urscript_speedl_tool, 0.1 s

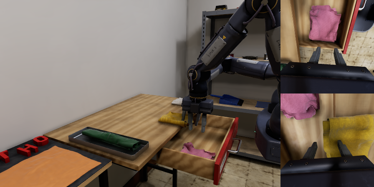R 249 410 1036, -15 98 9, -85 -18 49, 62. L 220 343 790, 0 100 0, 86 0 -51, 40. Base. Camera 1219, -1 24 97, 100 3 0

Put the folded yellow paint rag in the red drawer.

speedl(in_tool([-0.002, -0.008, 0.019, -0.62, -0.01, 0.04]), a=5) # right
rq_move(112) # right
speedl(in_tool([0.000, 0.000, 0.000, 0.00, 0.00, 0.00]), a=5) # left
rq_move(162) # left
set_base([0.000, 0.000, 0.00])
